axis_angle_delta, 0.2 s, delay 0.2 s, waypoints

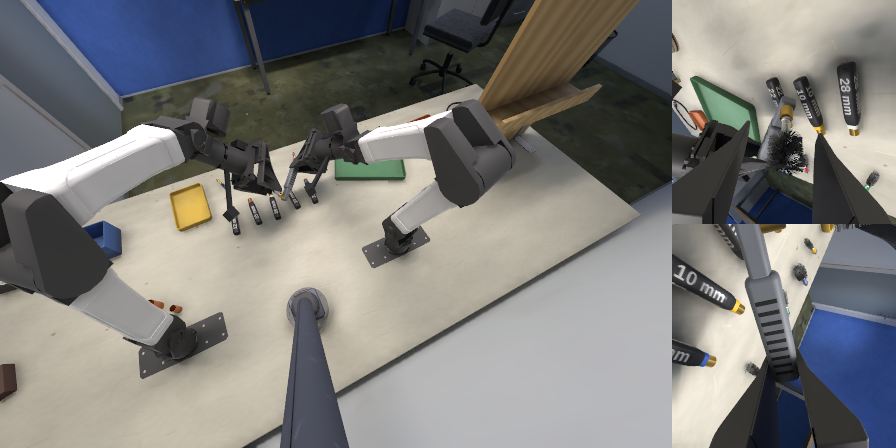R 368 -118 102, 64 55 -53, 22 53 82, 21. L 304 -27 123, -1 -63 -77, 53 65 -54, 58. Camera -102 -28 626, 42 -20 -88, -43 -90 0

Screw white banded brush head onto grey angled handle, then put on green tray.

right position: 0.0 0.1 0.0; rotation: -0.04 -0.89 0.45 0.4; gripper: 1.6
left position: -0.1 -0.5 0.4; rotation: 0.17 0.55 0.82 44.2; gripper: 5.8
